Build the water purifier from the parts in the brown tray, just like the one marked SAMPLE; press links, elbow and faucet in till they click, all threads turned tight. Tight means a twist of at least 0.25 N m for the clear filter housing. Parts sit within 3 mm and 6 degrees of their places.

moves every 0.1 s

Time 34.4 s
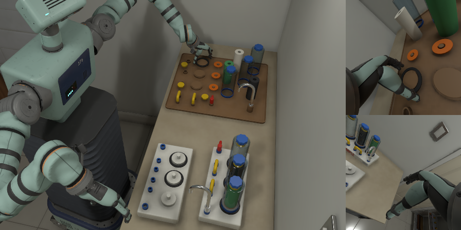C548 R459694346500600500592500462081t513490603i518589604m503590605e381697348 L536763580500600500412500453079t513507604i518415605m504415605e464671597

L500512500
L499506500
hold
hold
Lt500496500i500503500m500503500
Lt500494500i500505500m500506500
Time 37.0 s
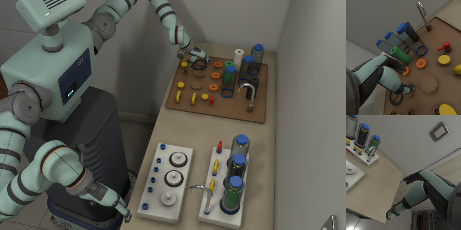C548 R459694346500600500592500462081t513490603i518589604m503590605e381697348 L528745544500600500401500484040t513487604i518434605m504432605e465668596

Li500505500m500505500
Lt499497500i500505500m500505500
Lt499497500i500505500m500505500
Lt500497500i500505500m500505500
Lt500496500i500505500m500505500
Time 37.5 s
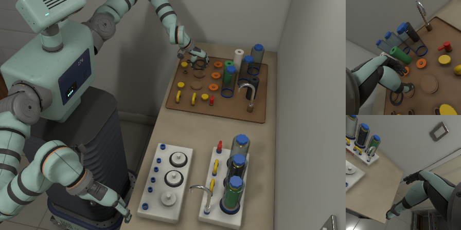C548 R459694346500600500592500462081t513490603i518589604m503590605e381697348 L528745544500600500401500484029t513482604i518441605m504440605e465668596

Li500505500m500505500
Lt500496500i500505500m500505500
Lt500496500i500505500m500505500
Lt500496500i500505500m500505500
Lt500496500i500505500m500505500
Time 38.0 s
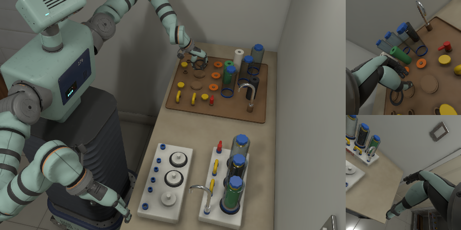C548 R459694346500600500592500462081t513490603i518589604m503590605e381697348 L528745544500600500401500484016t513477604i518449605m504448605e465668596

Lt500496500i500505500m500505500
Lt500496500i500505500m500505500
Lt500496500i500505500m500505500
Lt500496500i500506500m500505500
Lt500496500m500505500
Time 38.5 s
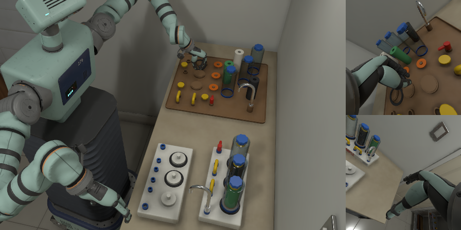C548 R459694346500600500592500462081t513490603i518589604m503590605e381697348 L528745544500600500401500484002t513471604i518456606m504455605e465668596

Lt500496500
L499500505t500503500i500489501m500492500
L501504515500498500500t500510500i500483501m500485500
L503509527500496500500t500515500i500481500m500482500
L504514539500494500500t500518500i500481498m500482500
